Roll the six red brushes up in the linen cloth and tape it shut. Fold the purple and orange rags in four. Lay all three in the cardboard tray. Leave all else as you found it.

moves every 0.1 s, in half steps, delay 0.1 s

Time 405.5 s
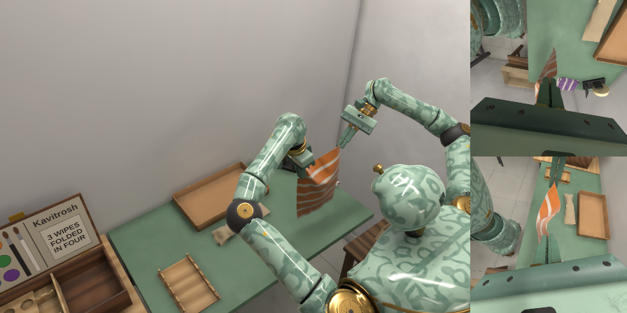C540 R586699495442570458426475562002e680690493 L552706468520597511448501585002e506675402

R503514499474516502500e516538499 L494496495493496514500
R504516500474514502500e517534498 L494498495490494515500
R504514497473514504500e514534498 L496496495490494515500
R505516498473516504500e521538495 L496498495493496514500
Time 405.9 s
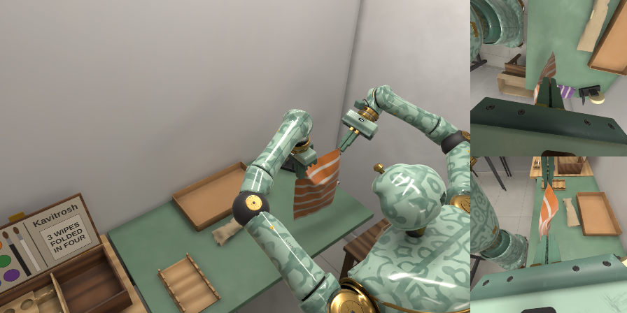C540 R587702495435559452434488574002e683698493 L551706467509599505445501583002e511670403

R504516500473516504500e519534494 L493498496493496514500
R503512499474514502500e517528493 L494496495494496512500
R503508499484508501500e512518495 L497496496495496509500
hold
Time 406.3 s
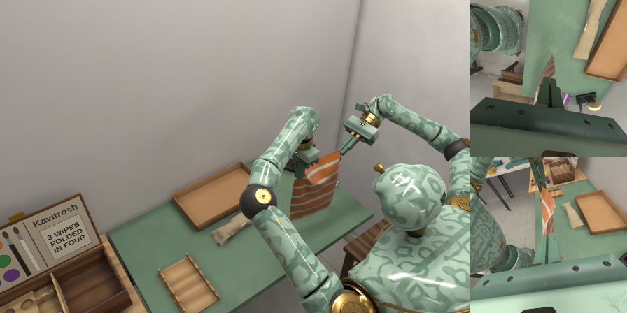C540 R588705495430550449442500581002e687704492 L549705467500600500442500582002e515666404

L500500500500500500500
hold
hold
L501498498
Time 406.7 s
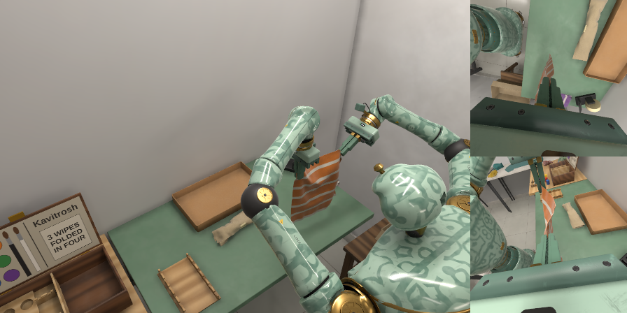C540 R588705495430550449442500581002e686704492 L549705467500600500442500582002e515666404

hold
hold
hold
hold
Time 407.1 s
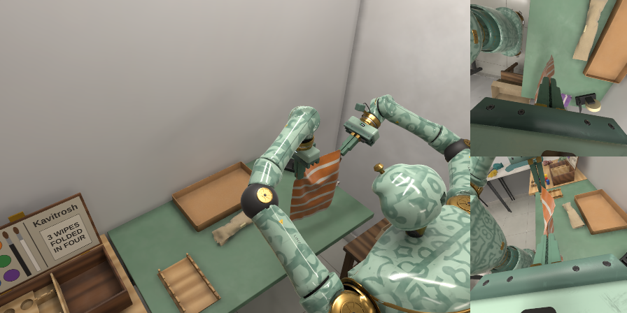C540 R588705495430550449442500581002e686704492 L549705467500600500442500582002e515666404

hold
hold
hold
hold
